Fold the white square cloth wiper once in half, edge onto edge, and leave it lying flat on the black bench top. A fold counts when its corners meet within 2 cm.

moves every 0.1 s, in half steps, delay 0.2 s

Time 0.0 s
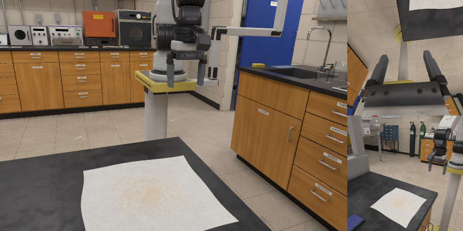C520 R505536395500600500407500462068

hold
R496504492500506500500
R489510479500514500500
R483516464500524500500
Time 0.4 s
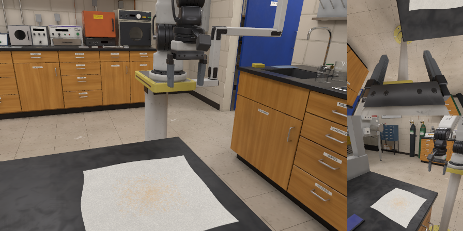C520 R505536395500600500407500462068

R479520454500532500500
R476522451500534500500
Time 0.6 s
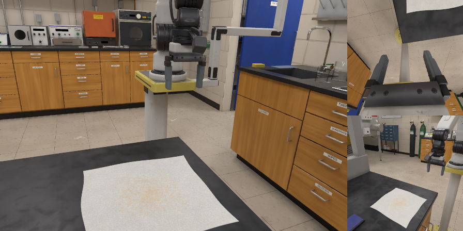C520 R504537393500600500406500466068

R476524451500536500500
R477524451500536500500
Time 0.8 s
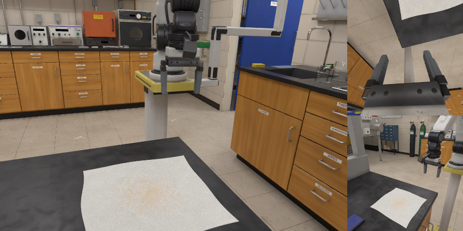C520 R501540387500600500402500481068

R479524454500536500500
R478522456500536500500
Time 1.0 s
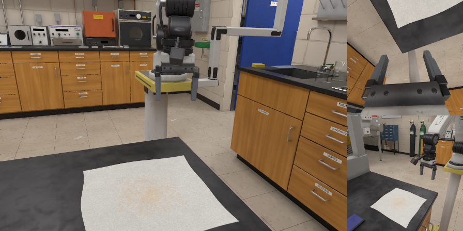C520 R499542383500600500400500490068

R479522458499536502500
R480524461499536502500
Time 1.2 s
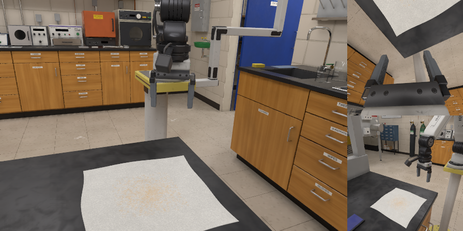C520 R496545377500600501400500507068

R482524461498536499500
R483524464498536499500
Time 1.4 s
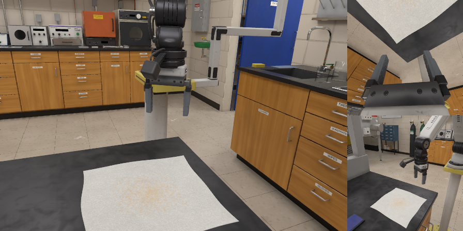C520 R494547373500600501402499520068

R483522464500536500500
R485522467500534500500
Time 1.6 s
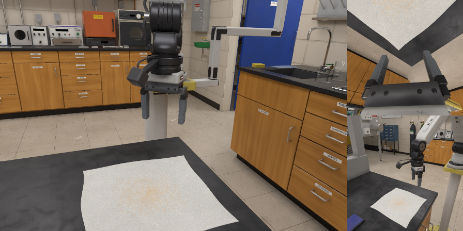C520 R492550368500600500406500533068

R486524469500534500500
R487524472500536500500
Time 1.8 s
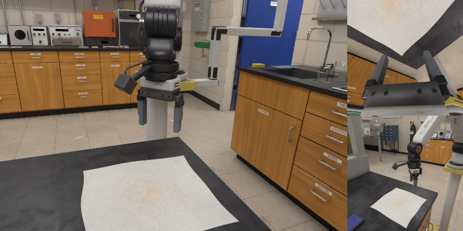C520 R491552366500600500410500543068

R486522474500536500500
R488522474500536500500
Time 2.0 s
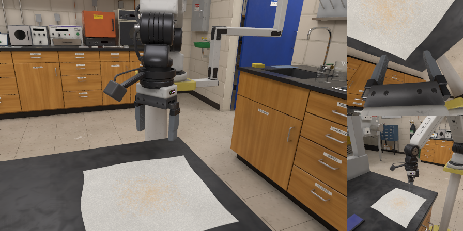C520 R489555361500600500417500556068

R487524476500536500500
R489524477500536500500
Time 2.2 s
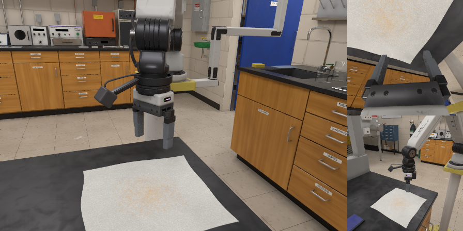C520 R488556359500600501424500565068

R491524479499536502500
R492522482499536502500
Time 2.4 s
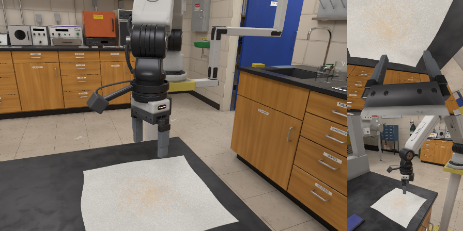C520 R486560356500600501436500576068

R493522485498536499500
R492524486498530499500
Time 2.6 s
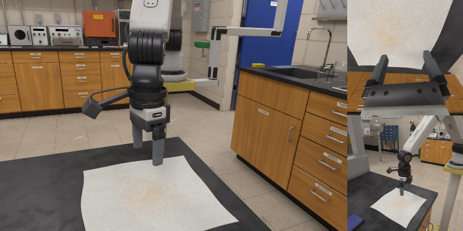C520 R485562354499600501446499584068

R494524487500520500500
R495516490500510500500
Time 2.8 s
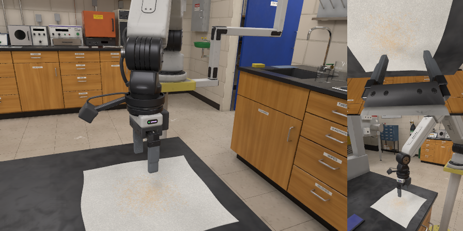C520 R485565352500600500458500591068

R497506497500504500500
R500502500
